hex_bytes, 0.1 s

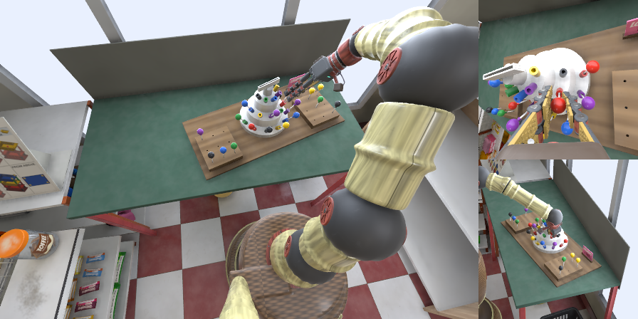R 214 565 594, -58 81 7, 76 50 42, 21. Camera 721, 0 88 47, 100 0 0

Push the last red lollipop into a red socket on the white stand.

7FB7FE7FB800800800C05
